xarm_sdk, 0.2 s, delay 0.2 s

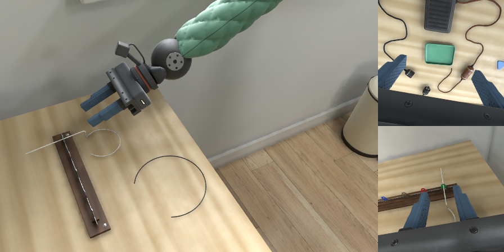R 762 -754 858, 91 7 -40, 8 -100 1, 40. L 836 -86 1030, 0 0 -100, 0 -100 0, 110. Camera 816 -197 1416, -31 -60 -74, -91 40 7
right.set_servo_cartesian([762.2, -753.8, 858.0, 179.1, -66.2, 5.6])
right.set_gripper_position(308)
left.set_servo_cartesian([835.7, -85.9, 1030.0, -179.9, 0.1, 0.1])
left.set_gripper_position(850)

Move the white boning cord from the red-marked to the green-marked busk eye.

right.set_servo_cartesian([747.2, -754.6, 882.5, 179.3, -66.2, 5.5])
left.set_servo_cartesian([835.9, -85.8, 1030.0, -179.8, 0.1, 0.0])
